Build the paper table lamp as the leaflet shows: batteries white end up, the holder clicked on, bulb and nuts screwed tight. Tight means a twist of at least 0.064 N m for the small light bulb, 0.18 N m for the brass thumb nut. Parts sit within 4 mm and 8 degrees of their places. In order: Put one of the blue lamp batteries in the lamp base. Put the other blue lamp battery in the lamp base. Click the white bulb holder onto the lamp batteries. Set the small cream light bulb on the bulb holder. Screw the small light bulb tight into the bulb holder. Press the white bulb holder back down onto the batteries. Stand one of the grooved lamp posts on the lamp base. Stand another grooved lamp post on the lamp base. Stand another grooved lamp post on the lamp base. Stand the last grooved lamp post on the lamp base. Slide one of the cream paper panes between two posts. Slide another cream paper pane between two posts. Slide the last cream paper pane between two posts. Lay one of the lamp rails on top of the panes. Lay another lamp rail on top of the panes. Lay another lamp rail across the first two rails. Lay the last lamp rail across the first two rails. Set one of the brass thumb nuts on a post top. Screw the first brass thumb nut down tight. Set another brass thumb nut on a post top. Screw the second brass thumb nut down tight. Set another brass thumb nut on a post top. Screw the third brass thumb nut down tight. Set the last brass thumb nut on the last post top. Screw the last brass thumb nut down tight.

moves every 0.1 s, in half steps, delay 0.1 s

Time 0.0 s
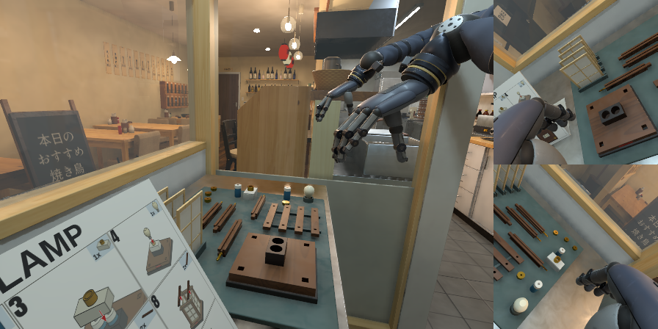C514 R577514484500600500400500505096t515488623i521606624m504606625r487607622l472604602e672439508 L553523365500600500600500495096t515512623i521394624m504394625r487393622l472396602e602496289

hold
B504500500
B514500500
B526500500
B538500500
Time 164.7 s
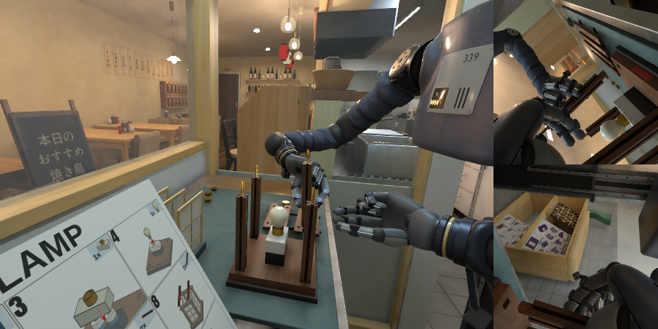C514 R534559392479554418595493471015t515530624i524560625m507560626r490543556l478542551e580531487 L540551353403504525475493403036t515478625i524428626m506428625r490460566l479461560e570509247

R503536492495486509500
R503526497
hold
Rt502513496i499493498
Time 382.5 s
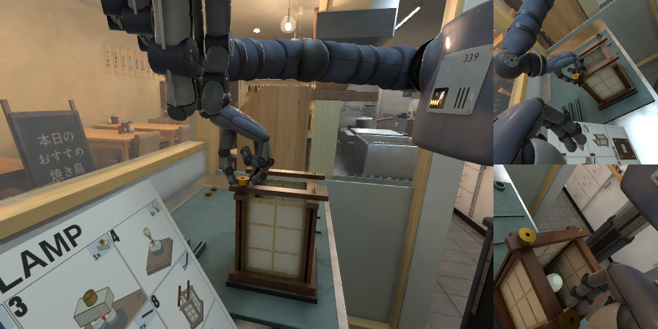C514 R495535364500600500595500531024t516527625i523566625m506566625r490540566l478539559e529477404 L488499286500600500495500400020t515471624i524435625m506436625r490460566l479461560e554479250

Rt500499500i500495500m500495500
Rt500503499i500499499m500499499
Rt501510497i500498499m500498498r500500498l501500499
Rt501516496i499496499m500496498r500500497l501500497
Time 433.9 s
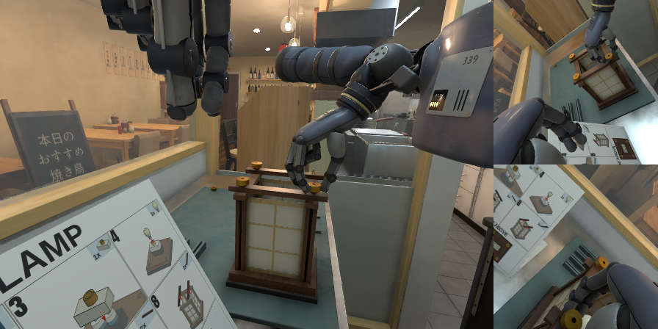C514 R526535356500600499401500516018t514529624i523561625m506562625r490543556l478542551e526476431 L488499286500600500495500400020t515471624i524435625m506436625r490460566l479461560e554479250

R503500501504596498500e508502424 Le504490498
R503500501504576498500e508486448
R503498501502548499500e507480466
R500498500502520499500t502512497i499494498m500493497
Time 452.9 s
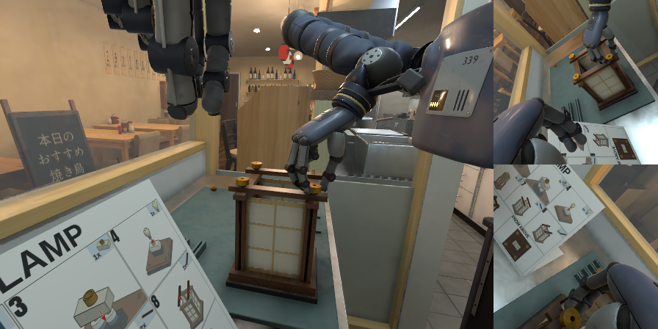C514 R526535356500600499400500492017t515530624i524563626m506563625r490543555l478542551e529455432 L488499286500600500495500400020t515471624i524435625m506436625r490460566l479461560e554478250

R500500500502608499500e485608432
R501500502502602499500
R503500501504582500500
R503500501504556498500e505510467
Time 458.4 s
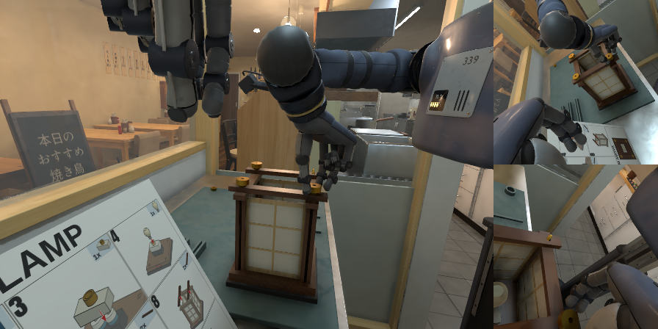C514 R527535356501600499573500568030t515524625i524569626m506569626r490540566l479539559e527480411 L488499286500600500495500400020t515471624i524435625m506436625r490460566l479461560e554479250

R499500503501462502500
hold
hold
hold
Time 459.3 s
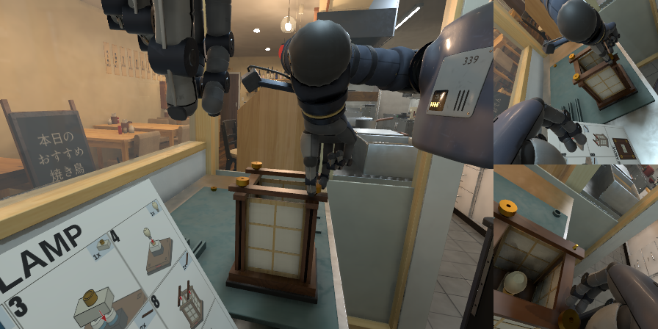C514 R527535356500600500548500587028t515525625i524568626m506568626r490540566l479539559e528476407 L488499286500600500495500400020t515471624i524435625m506436625r490460566l479461560e554479250

Rt500501500i500493500m500494500
Rt500500499i499498499m500494499
Rt501507498i499496499m500498499
Rt501515496i499495498m500498498r500501498l500501498
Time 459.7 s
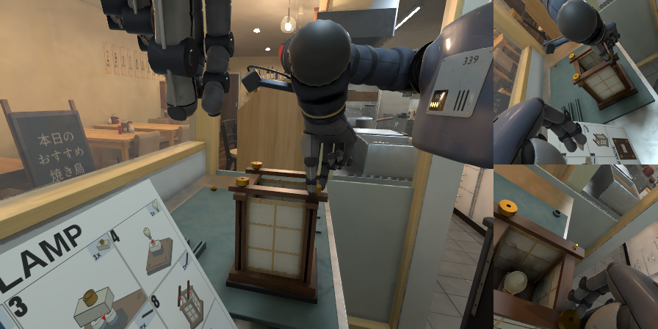C514 R527534356500600500548500587020t515527625i524562626m507561626r490540566l479539559e528476407 L488499286500600500495500400020t515471624i524435625m506436625r490460566l479461560e554479250

Rt502520495i499493498m499496498r500500497l501500497
R500500500500508500500i498492497m499494497r500500497l501501497
R501500502500522500500i498491497r500500497l501501498
R501500502500542500500t503516495r500500497l501500498e497502512
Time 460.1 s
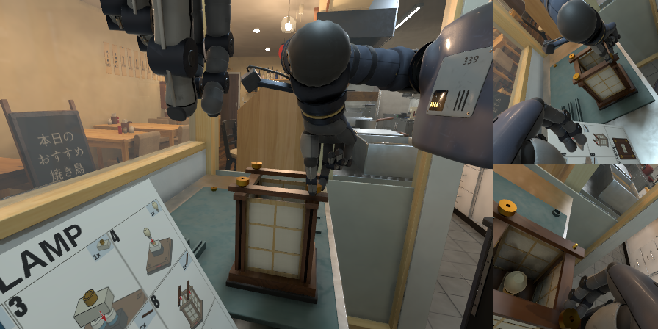C514 R526535356500600500551500586017t514530625i524563626m506562625r490540563l479539557e528476407 L488499286500600500495500400020t515471624i524435625m506436625r490460566l479461560e554479250

R501498502500560500500r500500497l500500498
R500498500500576500500
R500500500498594501500r500500497l500500498e489512555 Le499500498
R501500502498604501500
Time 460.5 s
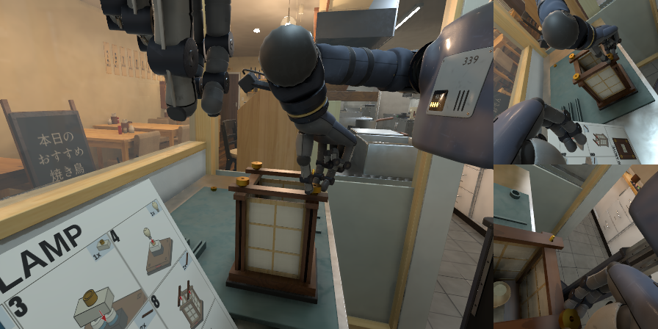C514 R526535356500600500582500557017t514530625i524563626m506562625r490540560l479540554e527478412 L488499286500600500495500400020t515471624i524435625m506436625r490460566l479461560e554479250

R503500501500606500500t502516495r500501498l500501498e491508587
R503500501499606498500
R502498499500606500500e501496600
R502498499498606501500r499501499l500501499e509486599
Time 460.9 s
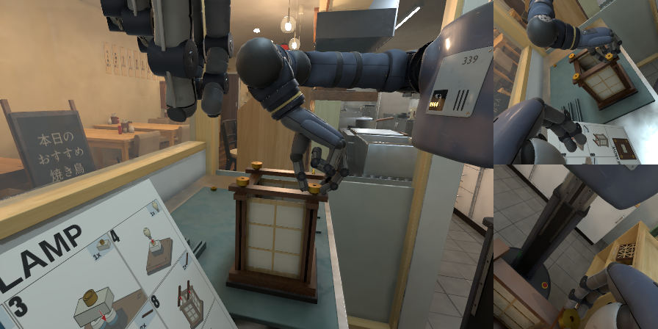C514 R526535356500600500598500480017t514530624i524562626m506562625r491541558l479541552e525480430 L488499286500600500495500400020t515471624i524435625m506436625r490460566l479461560e554479250

R502500499498606501500e515472592
R503498501497602499500
R502498499497594499500r500501499e520442559
R502500499500586500500e520412530
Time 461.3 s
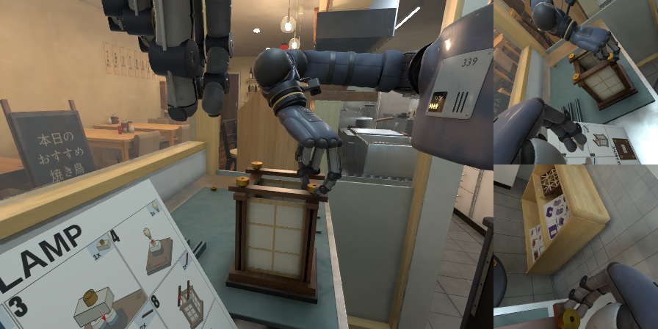C514 R526535356500600500553501415017t514530624i524562626m506562625r490542557l478542551e528474450 L488499287500600500495500400020t515471624i524435625m506436625r490460566l479461560e554479250

R502500499500566500500
R502498499498548501500e516428493
R501498497498540501500
R501500497501538502500
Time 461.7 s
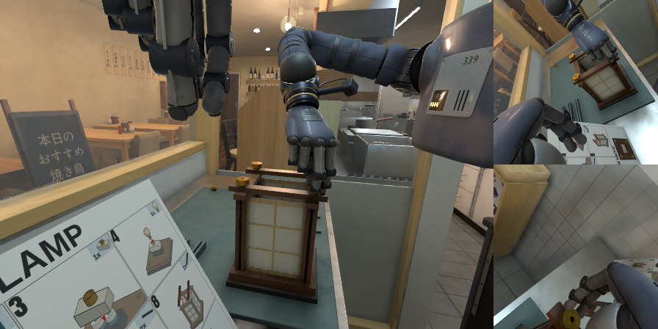C514 R526535356500600500504500400017t513530624i524562626m506562625r490542556l478542551e532457453 L488499286500600500495500400020t515471624i524435625m506436625r490460566l479461560e554479250

R502500499501540502500
R502500499502540499500e516452471
R504500498502542499500e494514507
R502500499500544500500t505517496r500501500e482550523
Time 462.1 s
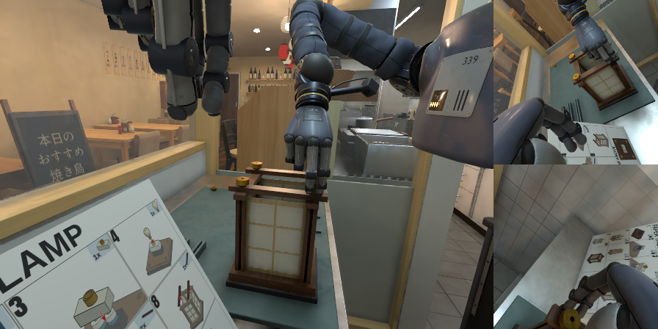C514 R526535356500600501475501403017t513530624i524562626m506562625r490542556l478542551e536442445 L488499286500600500495500400020t515471624i524435625m506436625r490460566l479461560e554479250

R500500500498546501500
R500500500500550500500
R499500498500570500500
R498500496500594500500
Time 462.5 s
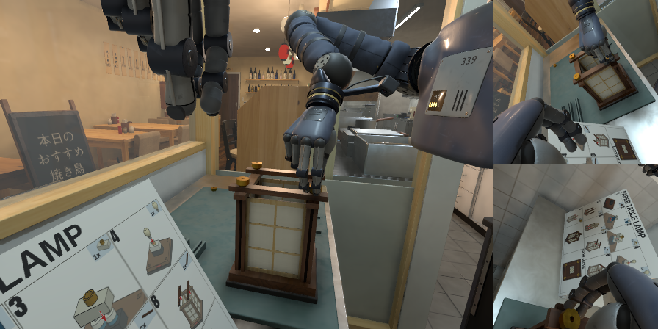C514 R526535356500600500443500418017t514530625i524562626m506562625r490543556l478542551e533450448 L488499287500600500495500400020t515471624i524435625m506436625r490460566l479461560e554479250

R499500498500606500500e482512416
R499500498503608501500
R499500498503608501500
R501500497501608502500e481580419
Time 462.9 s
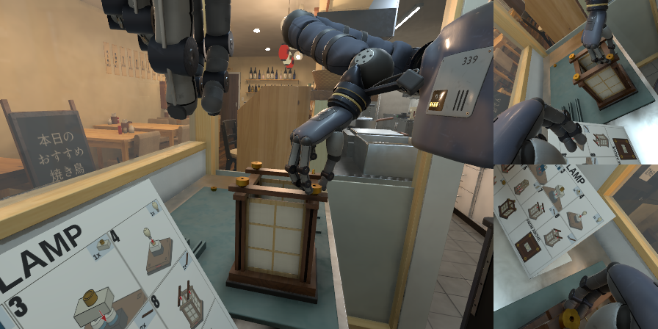C514 R526535356501600499402500479017t514530625i524562626m506562625r490543556l478542551e529454433 L488499287500600500495500400020t515471624i524435625m506436625r490460566l479461560e554479250

R500500500502608499500e480616436
R499500503501606497500
R501500502504588498500
R503500501504564500500e505518458
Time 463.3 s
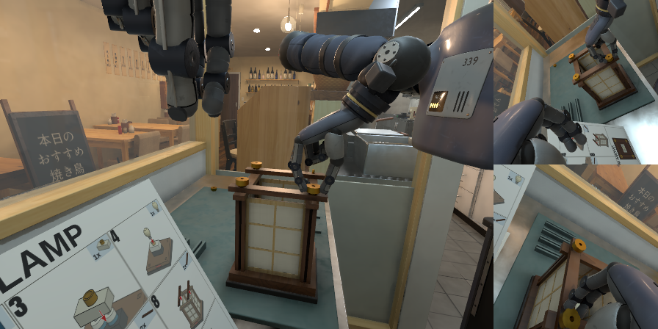C514 R526535356500600498418501557017t514530625i524562626m506562625r490543556l478542551e527471418 L488499286500600500495500400020t515471624i524435625m506436625r490460566l479461560e554479250

R503500501502536499500
hold
hold
hold
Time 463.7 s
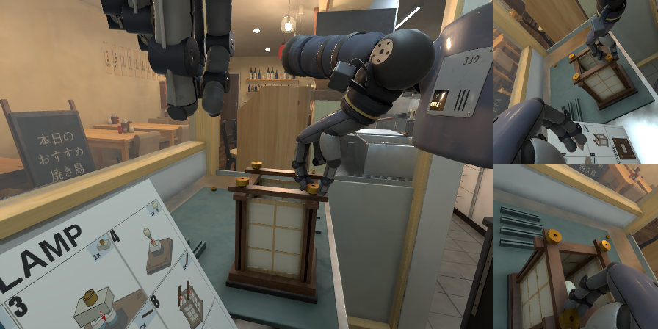C514 R526535356500600500438500579017t514530625i524563626m506562625r490543556l478542551e527474412 L488499286500600500495500400020t515471624i524435625m506436625r490460566l479461560e554479250

hold
hold
R502500499500502500500t503513496i499492497m500495498
Rt501505499i500497499m500498499
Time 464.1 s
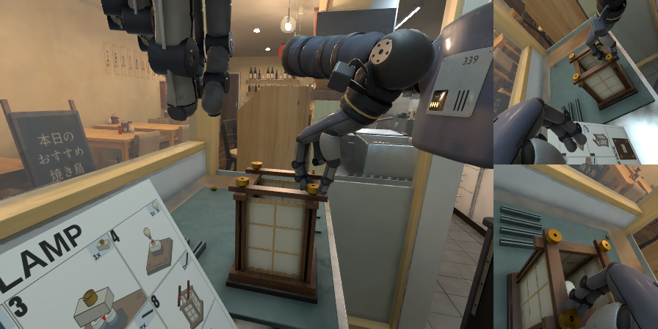C514 R526535356500600500438500579017t514530625i524563626m506562625r490543556l478542551e527474412 L488499286500600500495500400020t515471624i524435625m506436625r490460566l479461560e554479250

Rt500499500i500501500m500501500
Rt500498500i499502500m500502500
Rt500497500i499503500m500503500
Rt500496500i500504500m500504500
Rt500495500i500505500m500506500r500500503l500500502
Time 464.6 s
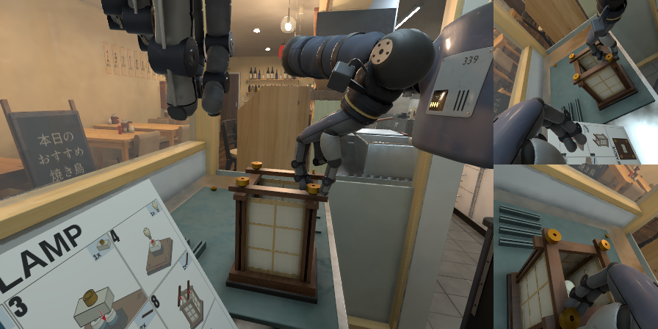C514 R526535356500600500439500579022t514528625i524566626m506565625r490543556l478542551e527474412 L488499286500600500495500400020t515471624i524435625m506436625r490460566l479461560e554479250

Rt501497500i500503500m500503500r500500504l500499503
Rr500499503l501497504
Rr500498506l501498505
R500500500500498500500l500500503
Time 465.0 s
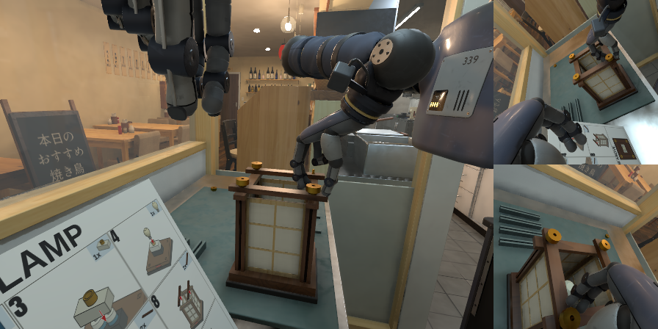C514 R526535356500600500439500579031t515524625i524570626m506569625r490543560l478540554e527474412 L488499286500600500495500400020t515471624i524435625m506436625r490460566l479461560e554479250

R501500502500486500500r500500503l500500503
R501498502500468500500r500500502
R498498501500440500500t500501499
R498500501500412500500l500500501e492498556
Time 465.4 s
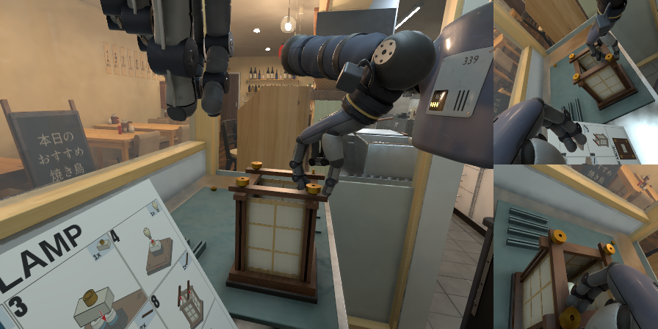C514 R526535356500600500430500571031t515524625i524570626m506569625r490541565l478539558e527473414 L488499286500600500495500400020t515471624i524435625m506436625r490460566l479461560e554479250

R501500502500400500500r500499501e490508581
R501500502498398501500
R501498502498396501500e503498595
R501498502500396500500
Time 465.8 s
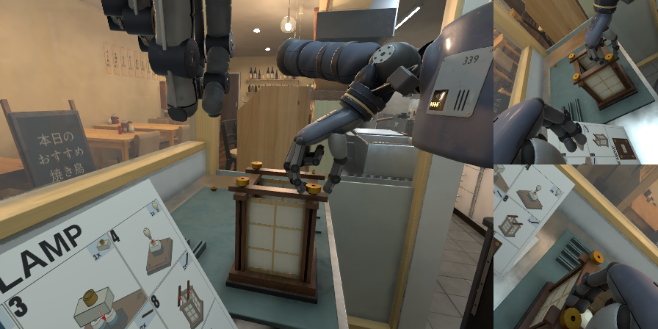C514 R526535356500600500400500507030t515525624i524570626m506569625r490540566l478539559e526472429 L488499286500600500495500400020t515471624i524435625m506436625r490460566l479461560e554479250

R501500502500398500500
R500500500497398499500e521492591
R500500500497406499500
R498498501497416499500
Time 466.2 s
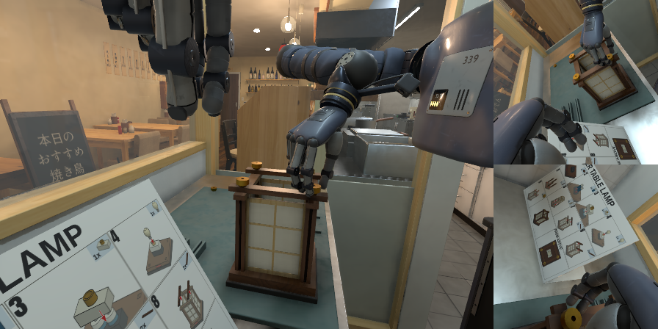C514 R527535356500600501425501434030t515525624i524570626m506569625r490540566l478539559e529471450 L488499286500600500495500400020t515471624i524435625m506436625r490460566l479461560e554479250

R498498501499422498500
R497498499499428498500
R497498499497432499500
R497500499497434499500e497534503
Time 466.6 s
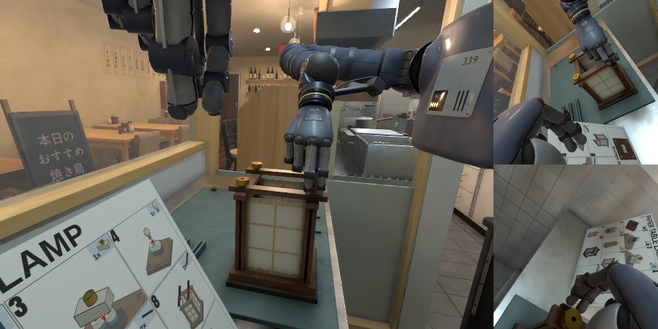C514 R527535356500600501477501403030t515525624i524570626m506569625r490540566l478539559e531469457 L488499286500600500495500400020t515471624i524435625m506436625r490460566l479461560e554479250

R499500498499430498500e490578493
R500500500500424500500e490592478
R499502503500416500500
R500500500500406500500
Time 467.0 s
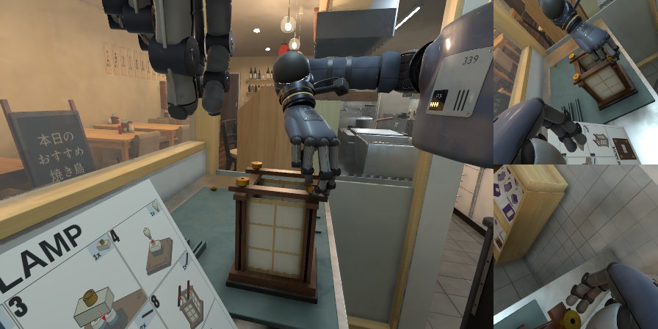C514 R526535356500600500530500404030t515525624i524570626m506569625r490540566l478539559e530482456 L488499286500600500495500400020t515471624i524435625m506436625r490460566l479461560e554479250

R501500497500398500500
R501500497500396500500e484510406
R502500499501396502500e487486403
R500500500501396502500e493472405
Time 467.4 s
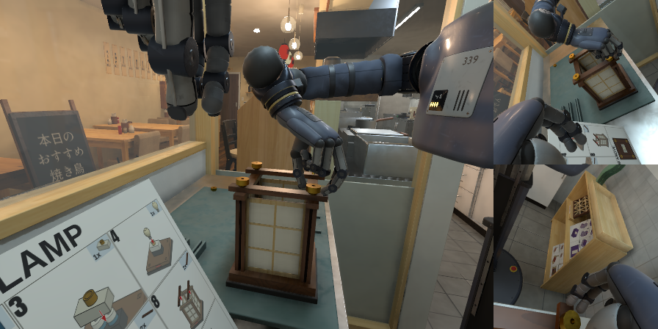C514 R526535356501600499587499450030t515525624i524570626m506569625r490540566l478539559e527489439 L488499286500600500495500400020t515471624i524435625m506436625r490460566l479461560e554479250

R500500500501396502500
R500500500501396502500
R500500500502396504500e508466420
R498500501502398504500e509450432
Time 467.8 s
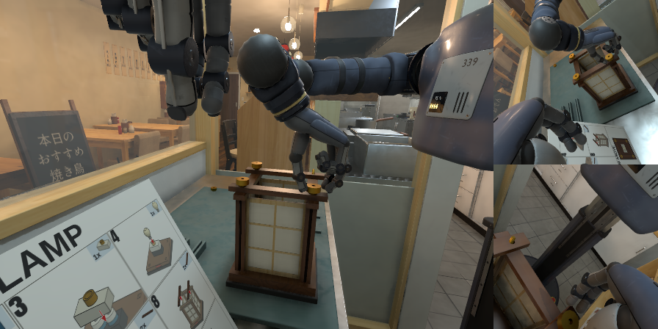C514 R527535356501600498596499527030t515525624i524570626m506569625r490540566l478539559e526486420 L488499286500600500495500400020t515471624i524435625m506436625r490460566l479461560e554479250

R498500501502406504500e510460449
R501500502502422504500e509466465
R501500502503448501500
R498500501503476501500
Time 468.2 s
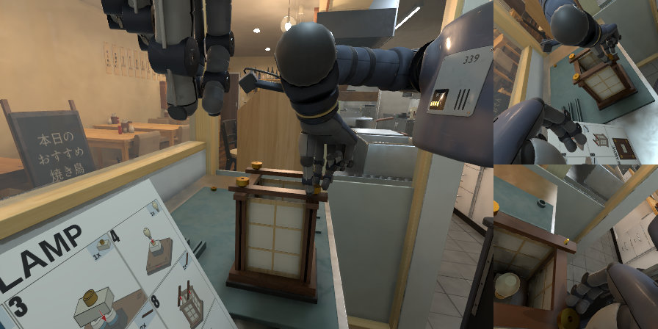C514 R527535356500600499556500583030t515525624i524570626m506569625r490540566l478539559e528477408 L488499286500600500495500400020t515471624i524435625m506436625r490460566l479461560e554479250

hold
hold
hold
Rt500504500i500493499m500495500
hold
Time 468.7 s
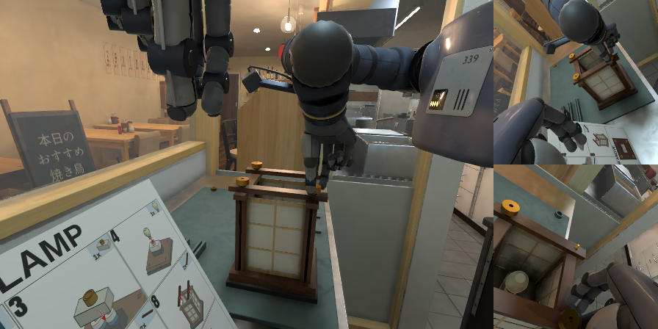C514 R526535356500600501547499588030t515525624i524570626m506569625r490540566l478539559e529476407 L488499286500600500495500400020t515471624i524435625m506436625r490460566l479461560e554479250

Ri500494500m500495500
Rt500503500i500498500m500495500
Rt500498500i500501500m500495500
Rm500495500
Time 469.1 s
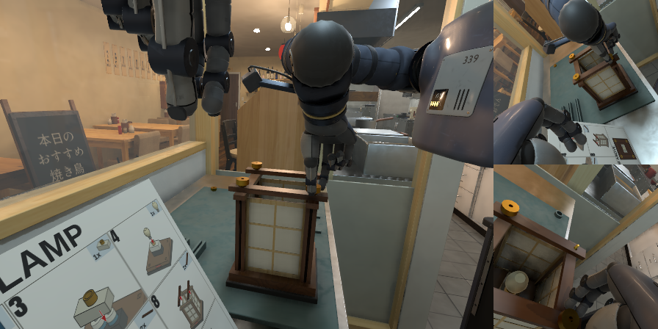C514 R526535356500600501547500588021t515528624i524564626m506563625r490540566l478539559e529476407 L488499286500600500495500400020t515471624i524435625m506436625r490460566l479461560e554479250

Rt500503499i500497499m500499499
Rt501509498i499494499m500498498r500500498l501500499
Rt500508499i499495499r500500497l501500497
Rm500497499r500500497
R501498502500508500500t501508499i499495499r500500497l501500497e500494504
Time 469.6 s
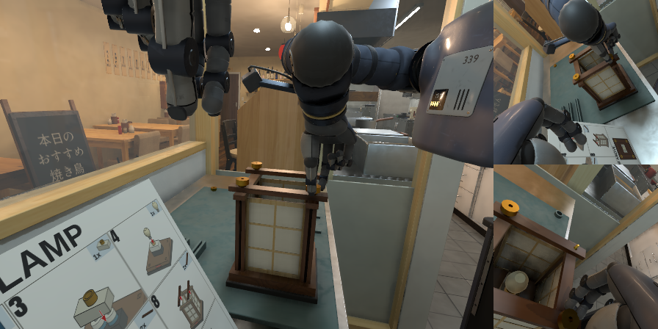C514 R526535356500600501547500588019t515528624i524563625m506561625r490540565l479539558e529476407 L488499286500600500495500400020t515471624i524435625m506436625r490460566l479461560e554479250

R501498502498524501500t501509498m500496499r500500497e497500508
R500500500498542501500i499494498m500496498r500500497l500500498
R500500500499558498500t502511497i499492498m500494498r500500497l500500498e495512522
R500500500499576498500r500500497l500500498
